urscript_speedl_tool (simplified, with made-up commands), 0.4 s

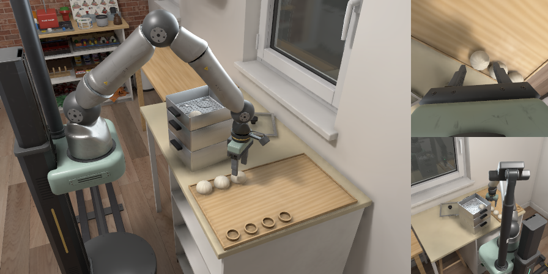R 115 767 972, 0 100 0, -51 0 -86, 64. Base. Camera 837, 0 55 84, 100 1 0

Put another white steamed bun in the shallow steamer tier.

speedl(in_tool([0.000, 0.002, 0.089, 0.01, -0.02, 0.00]), a=5)
rq_move(107)
set_base([0.000, 0.000, 0.000])
